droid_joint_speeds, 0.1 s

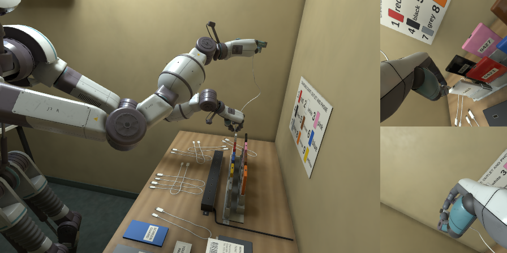R joints 80 0 -45 71 -11 -49 139, 993 177 631, 69 72 -1, 72 -69 0, 2, tips 25 42 134, 28 72 135, 9 56 78. L joints 60 13 -27 70 -2 -65 0, 959 219 202, 25 46 -85, -96 26 -14, 0, tips 21 -47 153, 25 -69 154, 9 -55 79. Torso joints 542. Base. Camera 611 -797 718, 9 89 -44, 100 -10 2

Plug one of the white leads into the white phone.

[0.01, -0.02, 0.01, -0.07, -0.01, 0.04, 0.01, 1.00, 0.000, 0.000, 0.000, 0.000, 0.000, 0.000, 0.000, 0.000, 0.000, 0.04, -0.02, 0.00, -0.10, 0.00, 0.05, 0.00, 1.00, 0.000, 0.000, 0.000, 0.000, 0.000, 0.000, 0.000, 0.000, 0.000, 0.000, 0.000, 0.000, 0.00]
